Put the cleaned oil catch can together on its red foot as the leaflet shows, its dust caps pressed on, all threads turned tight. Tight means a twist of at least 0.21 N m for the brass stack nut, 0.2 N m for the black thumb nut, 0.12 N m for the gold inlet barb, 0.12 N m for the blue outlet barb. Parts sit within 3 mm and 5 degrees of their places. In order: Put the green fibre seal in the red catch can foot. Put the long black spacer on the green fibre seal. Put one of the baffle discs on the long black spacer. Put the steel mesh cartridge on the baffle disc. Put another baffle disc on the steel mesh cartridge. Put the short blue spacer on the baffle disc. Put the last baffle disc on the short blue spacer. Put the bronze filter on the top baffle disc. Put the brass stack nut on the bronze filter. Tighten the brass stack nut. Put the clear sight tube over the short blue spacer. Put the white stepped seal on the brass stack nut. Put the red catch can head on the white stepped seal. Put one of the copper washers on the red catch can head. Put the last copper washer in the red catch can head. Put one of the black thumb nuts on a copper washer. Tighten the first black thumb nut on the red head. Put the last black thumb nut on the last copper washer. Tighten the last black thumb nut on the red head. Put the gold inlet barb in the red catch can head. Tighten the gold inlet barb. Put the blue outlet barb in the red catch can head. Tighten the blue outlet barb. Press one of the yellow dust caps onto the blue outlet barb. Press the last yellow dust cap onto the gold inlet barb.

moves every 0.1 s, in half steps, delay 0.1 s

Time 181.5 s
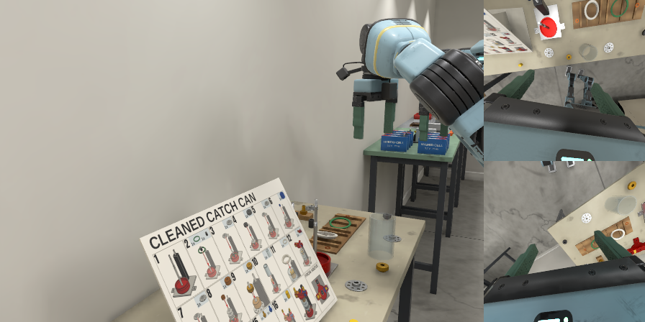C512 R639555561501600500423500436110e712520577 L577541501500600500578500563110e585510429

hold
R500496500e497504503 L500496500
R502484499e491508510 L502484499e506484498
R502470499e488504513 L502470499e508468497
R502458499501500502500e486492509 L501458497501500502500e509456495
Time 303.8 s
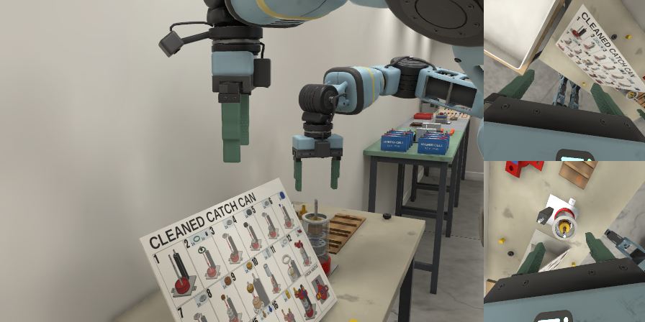C512 R544574503501600501599499516079e609509543 L497529393500600500511500599110e539482330

hold
hold
hold
B504502500
B514509500
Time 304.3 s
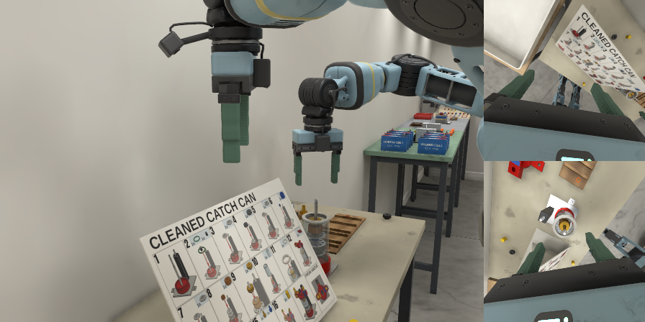C512 R544571503501600501599499516079e610508542 L497529393500600500511500599110e539482330

B528517500
B539523500
B542525500
B537522500
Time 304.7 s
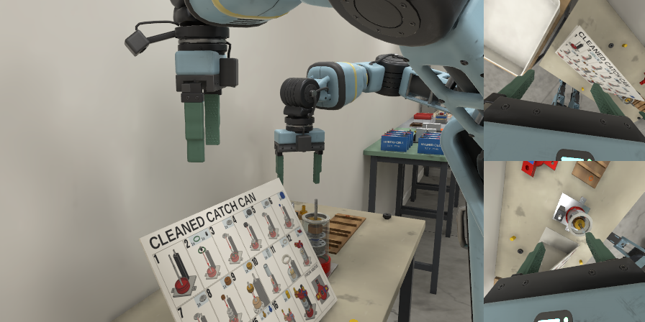C512 R533571502500600501599500516079e598508542 L486529393499600500512500599110e528482329

B525515500
hold
hold
hold
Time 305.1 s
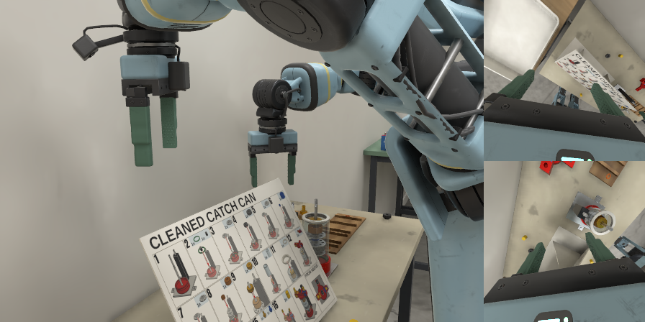C512 R518572502501600501599499516079e584508542 L471529393500600500511500599110e514482329

hold
hold
hold
hold
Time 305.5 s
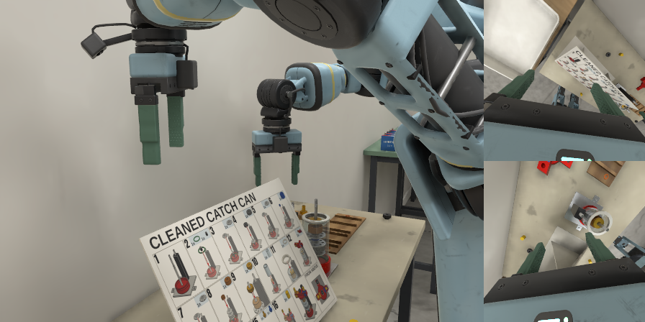C512 R519572502501600501599499516079e585508542 L473529393500600500511500599110e515482329

hold
hold
hold
R495514518500508500497
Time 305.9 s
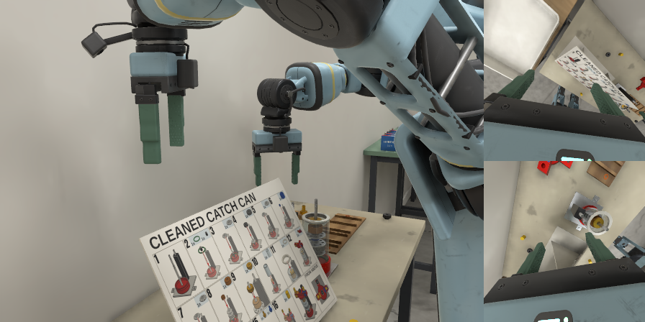C512 R520571502501600501599499516079e585508542 L473529393500600500512500599110e515482329

R495530538500516500500
R494548563500524500494
R491560578500530500488
R489568587500534500500
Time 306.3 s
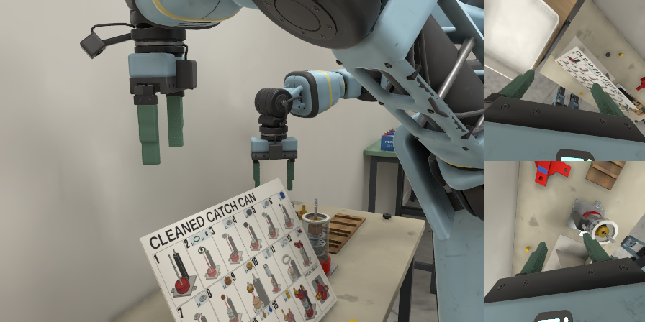C512 R518579512501600501600499503064e587511544 L473529393500600500511500599110e515482329

R488570589499534501494
R489568587500534500500
R489568587501536501494
R488570589501536501500
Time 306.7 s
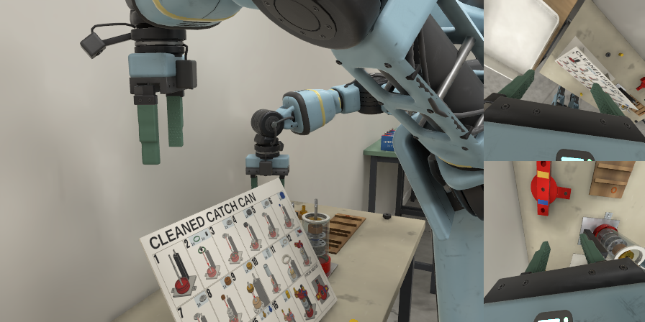C512 R516594531501600500597499477052e589520547 L473529393500600500511500599110e515482329

R489570587500534500495
R491568586500532500500
R489562579501530501500
R491554555501522501500
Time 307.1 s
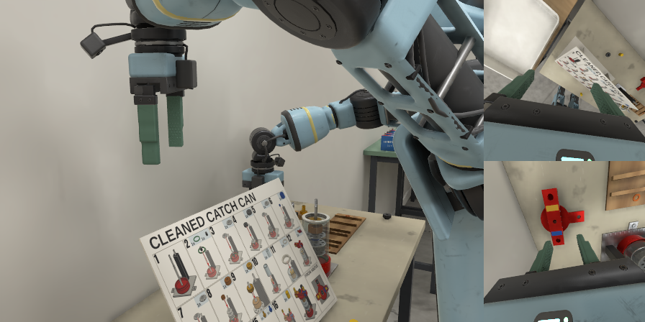C512 R513609549501600500589499454047e587529547 L473529393500600500511500599110e515482329

R495542530501512501500
R498524510
hold
R499498499500500500500
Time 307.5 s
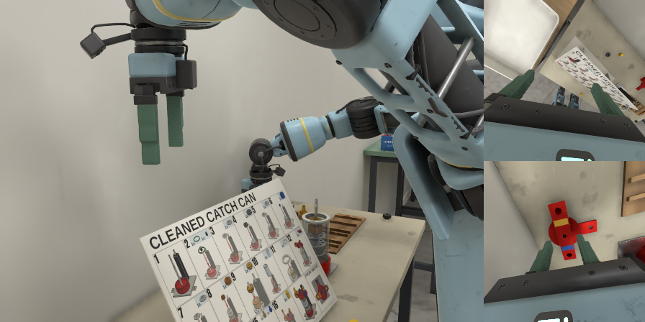C512 R513616555501600500585499447047e585536545 L473529393500600500511500599110e515482329

hold
L500500500
R500504500
R500516500
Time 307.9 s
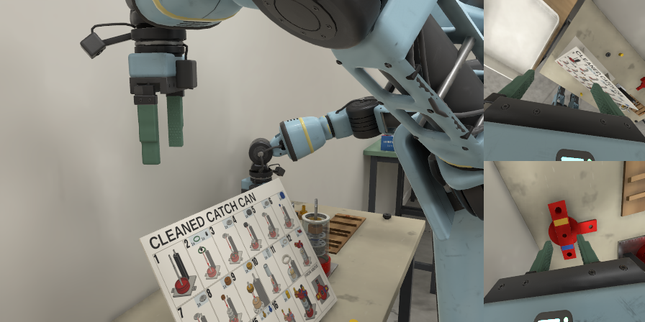C512 R512616555501600500585499447047e585536545 L473529393500600500511500599110e515482329

R500532500
R500536500
R499534499
R500528500
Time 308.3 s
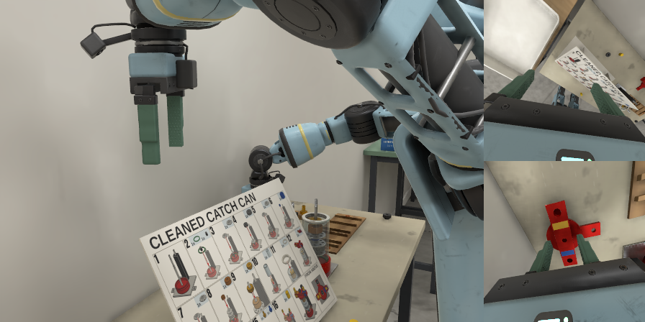C512 R512622555501600500585499447047e584539544 L473529393500600500511500599110e515482329

R501526499
R500516500
hold
hold
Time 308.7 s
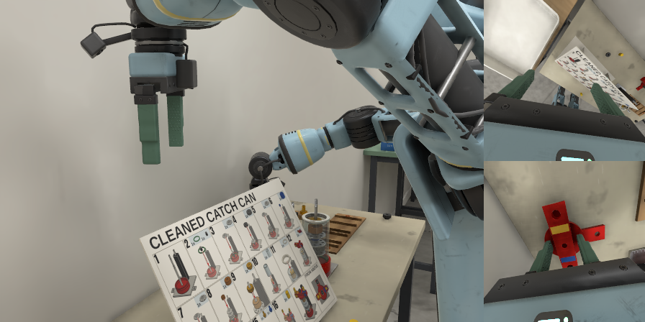C512 R513626555501600500585499447047e583542542 L473529393500600500512500599110e515482329

R500500500500500500474
hold
hold
hold
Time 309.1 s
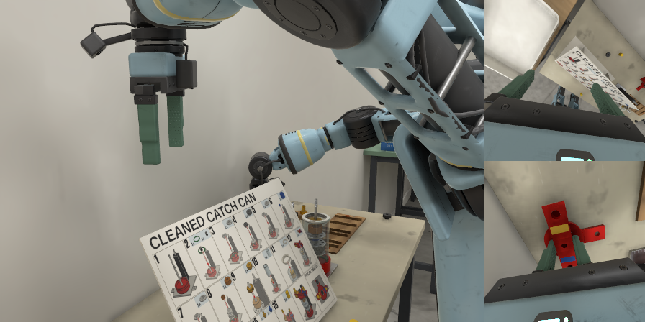C512 R512626555501600500585499447032e583542542 L473529393500600500511500599110e515482329

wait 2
R511476495
R524450485
R537418478e551432542
R549402470500498500500e560424540
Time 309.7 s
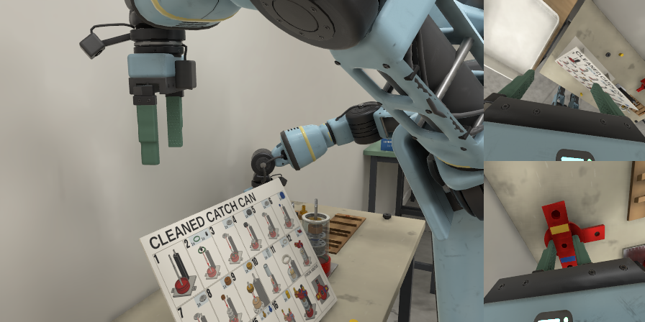C512 R515622554501600500585500447032e586538546 L473529393500600500511500599110e515482329

R555394462500480500500
R552396453499456499500
R545414446499428499500
R536428444499408499500
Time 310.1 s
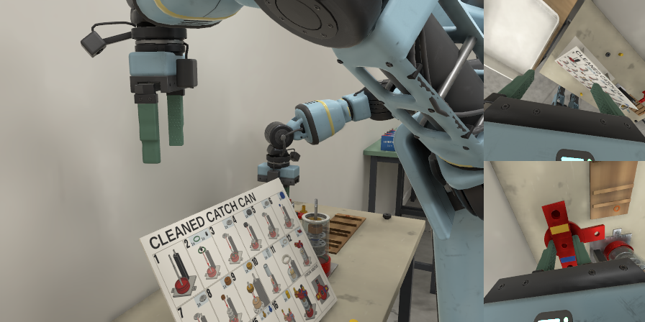C512 R526601546500600501592500460032e600523553 L473529393500600500511500599110e515482329

R528442446499398499500
R523454448499396499500e513476502
R520462451500396500500e508478500
R517464451500398500500
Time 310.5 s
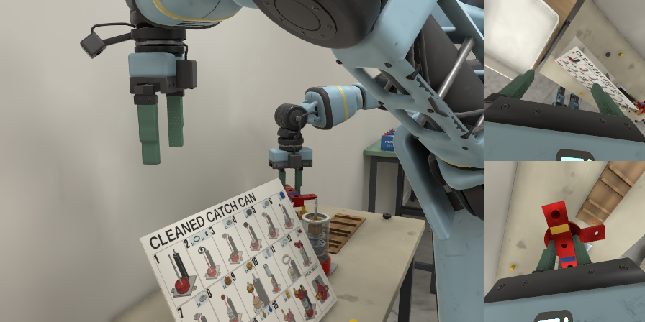C512 R532588535500600500595500530032e605518555 L473529393500600500511500599110e515482329

R517464451500398500500
R517464451500398500500
R518466452500398500500
R518466452500398500500e499484496
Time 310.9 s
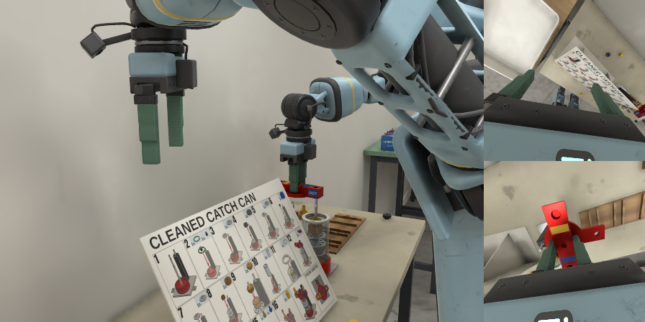C512 R536581524500600500549500587032e606515555 L473529393500600500512500599110e515482329

R518466452500398500500e497482494
R517464451500398500500e495484494
R517466451500396500500e492488494
R518470452499398499500e489490494
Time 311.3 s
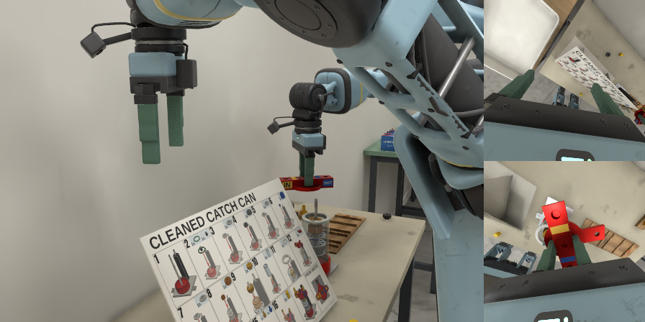C512 R540574515500600500484500599032e606512554 L473529393500600500511500599110e515482329

R517486454499402499500e487498495
R515510458500414500500e486508497
R509532475500446500500
R503542492
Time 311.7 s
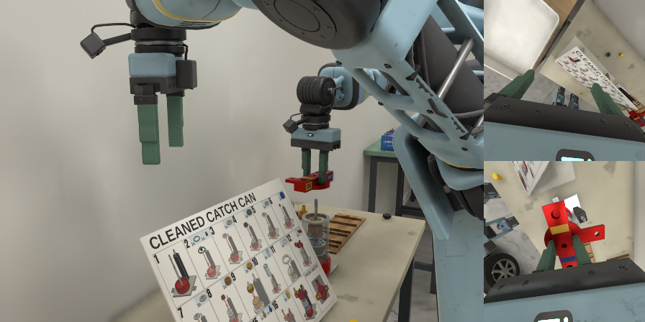C512 R544571504501600500418500557032e604511553 L473529393500600500511500599110e515482329

R500530500
R501510501
hold
hold
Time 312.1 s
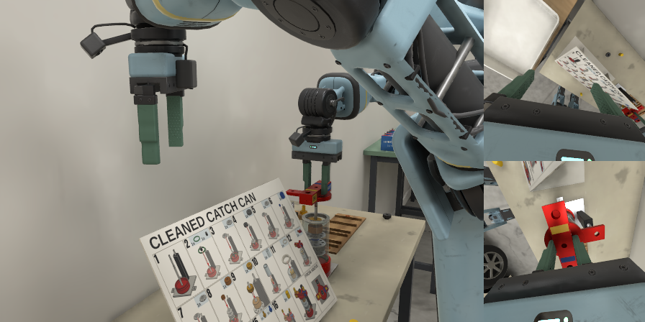C512 R544577503501600500413501549032e603515553 L473529393500600500511500599110e515482329

R500502500
R500506500501500499500
R500510500
R500510500
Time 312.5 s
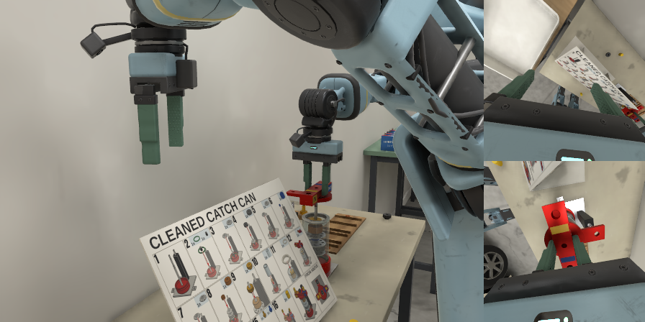C512 R544578503501600500413501550032e602515553 L473529393500600500511500599110e515482329

hold
R500500500
hold
hold
R500508500
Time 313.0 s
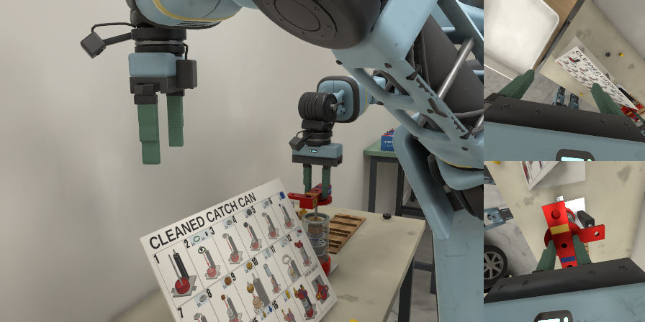C512 R544579503501600501413501550032e602516553 L473529393500600500511500599110e515482329

R500516500
R500520500501500501500
R500518500
hold
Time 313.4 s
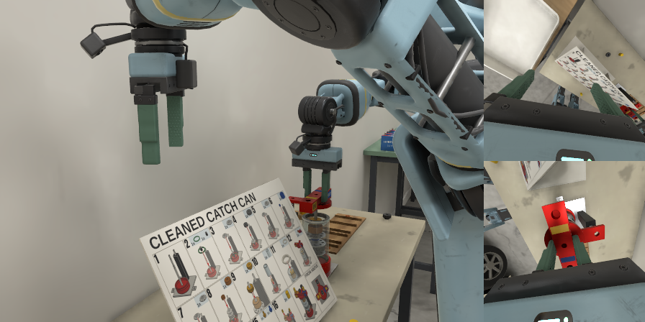C512 R544582503501600501413500550032e602517553 L473529393500600500511500599110e515482329

R500502500
hold
hold
R500510500
R500522500
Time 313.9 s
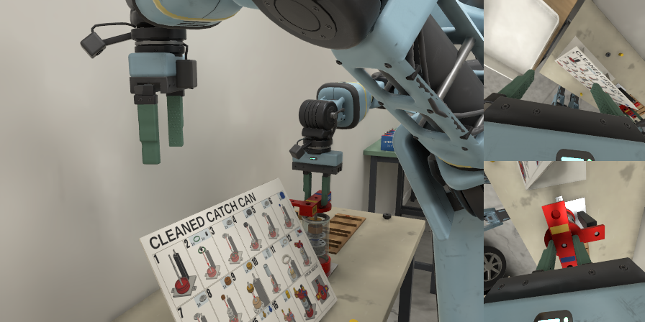C512 R544584503501600501413500550032e602518554 L473529393500600500511500599110e515482329

R500528500
R500524500
R500514500
hold
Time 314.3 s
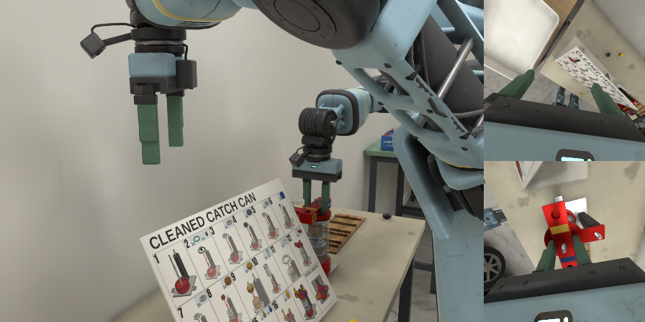C512 R544589503501600501413500550032e601521554 L473529393500600500511500599110e515482329

hold
hold
R500502500500500500514
hold
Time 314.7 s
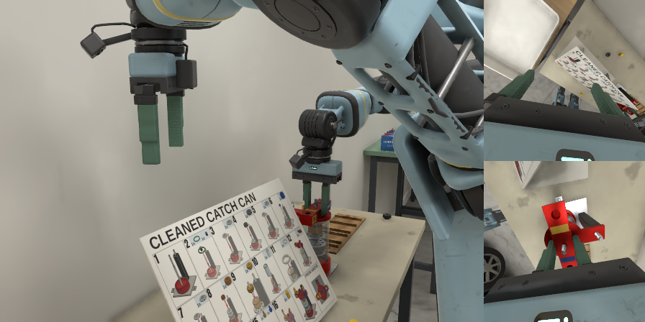C512 R544590503500600501413500550032e601521554 L473529393500600500511500599110e515482329

hold
hold
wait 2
R507480513
R516458529500504500500e535476511
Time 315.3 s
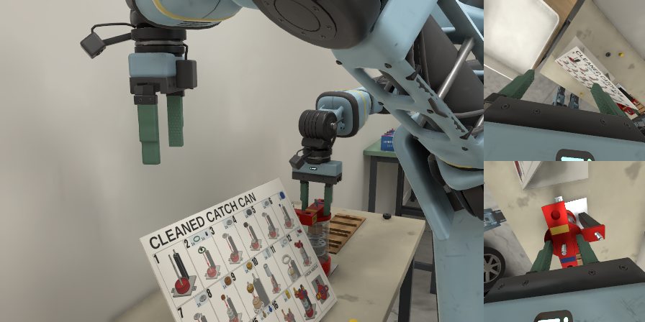C512 R544590503501600501413500550046e601521554 L473529393500600500511500599110e515482329

R524444543500524500500e553470516
R530446549500548500496e558476514
R526464547500572500500e553486513
R520486539499590499500e539496510
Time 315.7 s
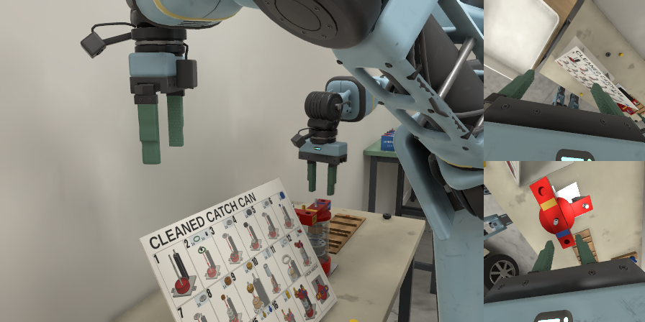C512 R549579513500600501428500569042e611516556 L473529393500600500512500599110e515482329

R515502533499598499500e529502508
R512508527500600500495e525504506
R511510526501600501500e523502503
R511510523500600500500e520502503
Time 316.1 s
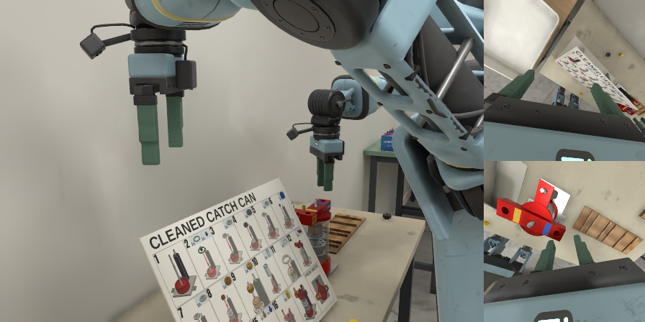C512 R552579520501600500491500600037e618516558 L473529393500600500511500599110e515482329

R509514524500602500500e521504505
R509514524500600500495
R509514524500600500500
R511518523500598500500
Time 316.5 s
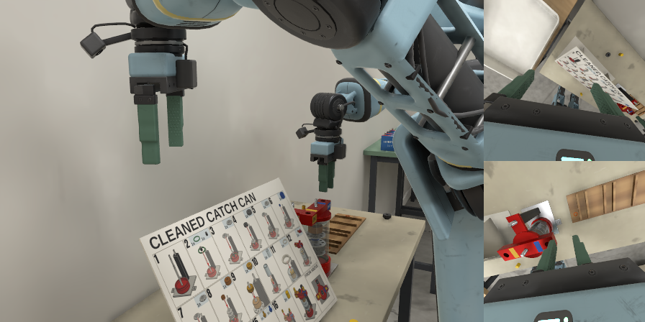C512 R554582525500600500561500579032e623517559 L473529393500600500511500599110e515482329

R511520523500600500500e517506503
R509524524500602500495e516504502
R508530523500600500500
R509538524500600500500
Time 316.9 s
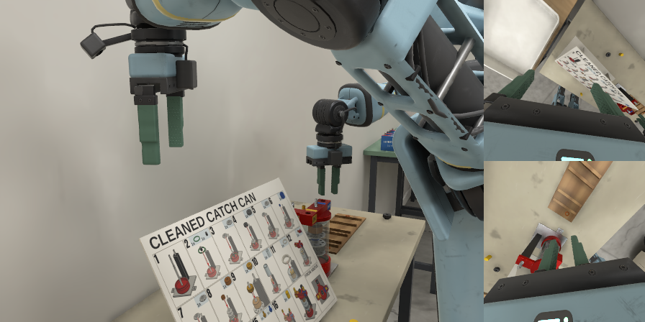C512 R557587530500600500599500517027e627519560 L473529393500600500511500599110e515482329

R511558523500596500500
R508576520500586500500
R504596513500556500500e490530501
R501604504500522500500e480532499
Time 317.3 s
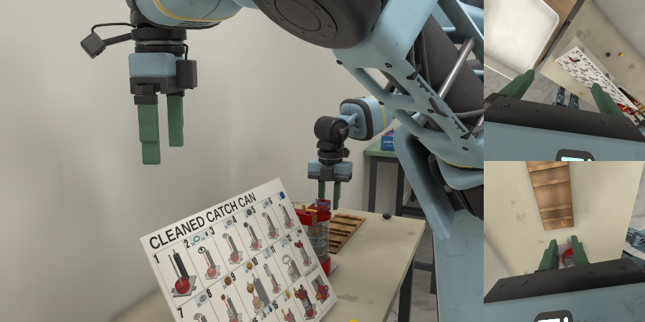C512 R558600534500600500588500453027e629524561 L473529393500600500511500599110e515482329

R500588500500504500500e479530498
R500562500e484522498
R500530500
hold
